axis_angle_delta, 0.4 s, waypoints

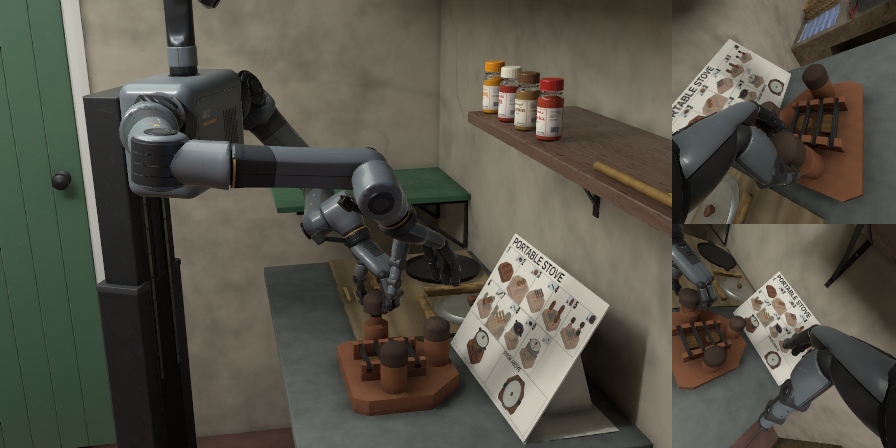R 630 -292 315, 0 0 -100, 58 81 0, 96, tips 17 -13 122, 29 106 123, 6 107 125, -18 107 121. L 480 -9 143, 0 0 -100, -92 38 0, 47, tips 17 -14 123, 26 -78 125, 6 -78 125, -13 -42 57. Base. Camera 888 -1569 845, -29 91 -31, 96 29 -3

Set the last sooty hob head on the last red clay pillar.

right position: 0.0 0.0 0.0; thumb: 0.0 0.0 0.0; index: 0.0 0.0 0.0; middle: 0.0 0.0 0.0; ring: 0.0 0.0 0.0
left position: 0.0 -0.1 -0.9; rotation: 0.48 -0.88 0.01 0.7; gripper: 3.3; thumb: 0.2 -2.4 -0.5; index: -0.1 1.2 -0.2; middle: 0.0 1.3 -0.3; ring: 0.0 0.1 0.0
base: 0.0 0.0 0.0
